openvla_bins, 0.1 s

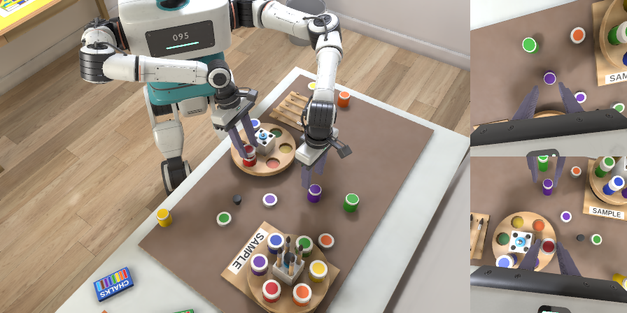R 40 -24 1171, 32 74 60, -61 64 -46, 41. L 222 60 1126, 8 61 79, -67 62 -42, 53. Base. Camera 1790, -6 -61 -79

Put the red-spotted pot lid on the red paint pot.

128 128 129 128 128 128 63 130 133 129 128 128 129 105 128 128 128
